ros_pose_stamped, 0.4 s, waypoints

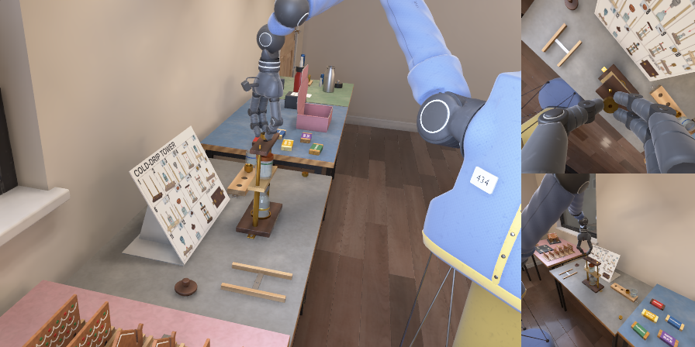R 427 -575 335, -1 1 -100, 4 -100 -1, 15, tips 0 -18 175, 15 18 177, -15 20 177. Base. Camera 1035 494 744, -45 -80 -40, -88 47 6
pose: {position: {x: 0.4273, y: -0.5752, z: 0.3352}, orientation: {x: -1.000, y: -0.018, z: 0.004, w: 0.004}}
gripper: {position: 0.0149}
thumb: {thumb_x: 0.0000, thumb_y: -0.0184, thumb_z: 0.1754}
index: {index_x: 0.0152, index_y: 0.0182, index_z: 0.1772}
middle: {middle_x: -0.0152, middle_y: 0.0197, middle_z: 0.1771}
base: {forward: 0.0000, left: 0.0000, turn_left: 0.000}

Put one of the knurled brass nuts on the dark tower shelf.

pose: {position: {x: 0.4388, y: -0.5749, z: 0.3255}, orientation: {x: -0.991, y: -0.135, z: 0.001, w: 0.002}}
gripper: {position: 0.0003}
thumb: {thumb_x: 0.0000, thumb_y: -0.0081, thumb_z: 0.1715}
index: {index_x: 0.0152, index_y: 0.0098, index_z: 0.1744}
middle: {middle_x: -0.0152, middle_y: 0.0119, middle_z: 0.1749}
